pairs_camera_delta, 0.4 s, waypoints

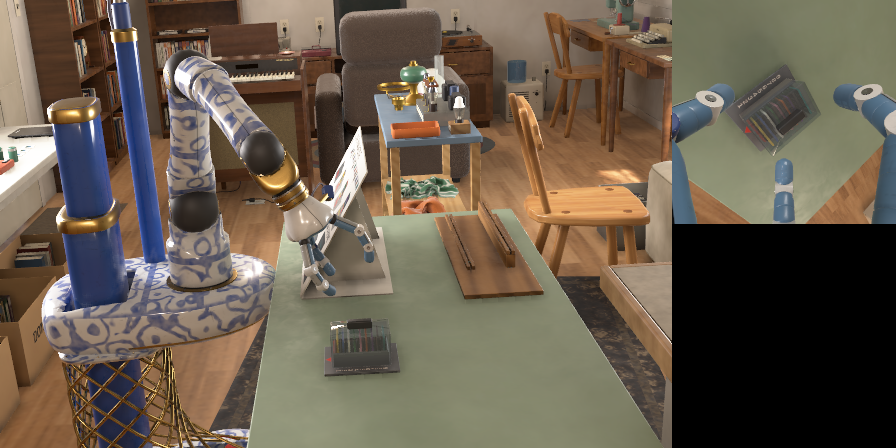R 10 82 1524, 54 80 26, 43 1 -90, 89, tips 0 -52 147, 45 26 147, -45 26 147. Base. Camera 721, -6 -94 -32

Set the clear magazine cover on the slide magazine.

position x=-10 y=-17 z=+8 rotation rx=+0.4 ry=-0.4 rz=+0.1 grip=+1 thumb thumb_x=+0 thumb_y=+0 thumb_z=+0 index index_x=+0 index_y=+0 index_z=+0 middle middle_x=+0 middle_y=+0 middle_z=+0 | base forward=+0 left=+0 turn_left=+0.0
